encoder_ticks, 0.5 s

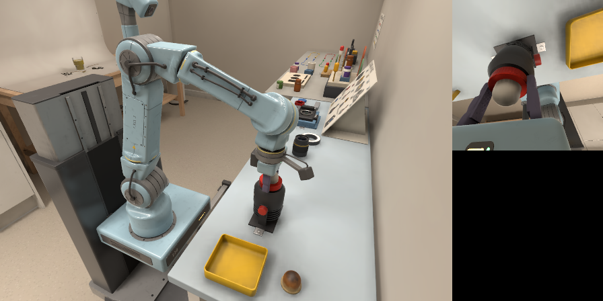R joints -8 6 -5 107 -22 79 164, 454 28 131, 0 0 -100, -5 -100 0, 58. Torso joints 302. Camera 567 -453 538, -36 77 -53, 90 43 0
1955,2116,1997,3264,1798,2949,3912,58,302

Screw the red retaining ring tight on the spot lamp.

1976,2137,2011,3237,1791,2962,3665,72,302
